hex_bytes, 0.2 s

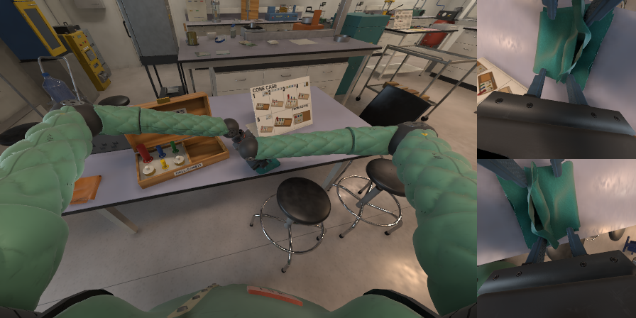R 133 584 527, 43 82 38, 74 -56 36, 40. L 86 583 614, 61 79 12, -71 61 -35, 40. Base. Head 0 46. Camera 624, 0 72 69, 100 0 0

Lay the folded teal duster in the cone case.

8067D7754800800800A21803822750800800800A25800801804800800
